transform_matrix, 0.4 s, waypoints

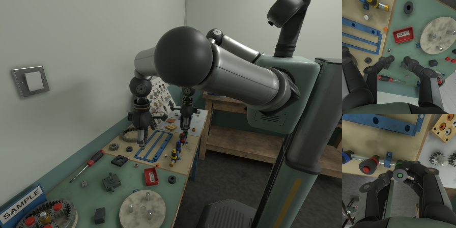R 434 9 84, 1 -1 -100, 43 -90 1, 29, tips 0 -22 145, 23 16 146, 0 25 147, -23 16 146. L 468 361 172, -1 0 -100, -43 90 1, 20, tips 0 19 145, 23 -102 129, 0 -18 147, -23 -102 129. Base. Camera 120 790 553, 43 -80 -42, -88 -48 3
right matrix: 0.903 0.430 0.007 0.434 0.430 -0.903 -0.005 0.009 0.004 0.008 -1.000 0.084; gripper: 0.029; thumb: 0.000 -0.022 0.145; index: 0.023 0.016 0.146; middle: 0.000 0.025 0.147; ring: -0.023 0.016 0.146
left matrix: -0.905 -0.426 -0.008 0.468 -0.426 0.905 0.003 0.361 0.006 0.006 -1.000 0.172; gripper: 0.020; thumb: 0.000 0.019 0.145; index: 0.023 -0.102 0.129; middle: 0.000 -0.018 0.147; ring: -0.023 -0.102 0.129
base: 0.000 0.000 0.000

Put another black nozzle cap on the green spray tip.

right matrix: 0.903 0.430 0.007 0.432 0.430 -0.903 -0.005 0.010 0.004 0.008 -1.000 0.082; gripper: 0.014; thumb: 0.000 -0.017 0.143; middle: 0.000 0.014 0.145
left matrix: -0.905 -0.426 -0.008 0.469 -0.426 0.905 0.004 0.360 0.005 0.007 -1.000 0.172; thumb: 0.000 0.020 0.145; index: 0.023 -0.103 0.130
